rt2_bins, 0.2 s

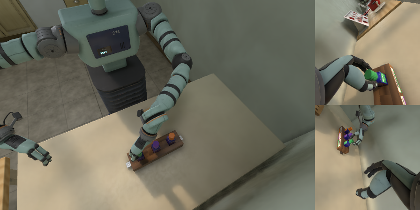R 466 -389 208, 38 -4 -92, 66 71 24, 45, tips 13 10 105, 21 67 105, 5 68 105. L 564 -82 105, 0 1 -100, -43 90 1, 30, tips 13 -17 104, 21 -61 106, 6 -60 105. Base. Camera 750 -101 724, -48 26 -83, 46 89 1

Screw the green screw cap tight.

0 128 128 128 128 128 128 113 128 128 128 128 128 128 128 128 128 127 128 128 128 128 210 148 127 128 128 128 128 128 128 128 128 128 128 128
